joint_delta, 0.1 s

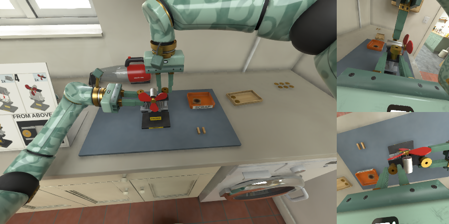R joints 122 9 -106 76 -97 103 -150, 519 -24 1093, 0 -1 -100, 0 100 -1, 24. L joints 46 28 -27 91 -91 82 -84, 519 65 1053, 1 -99 -14, -100 -1 1, 32. Torso joints 316. Base. Head -5 46. Camera 155 -6 1353, 69 -6 -72, -8 -100 0

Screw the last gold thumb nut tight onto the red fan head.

R499500501500499501535476 L501500500501500500502468 B500500500
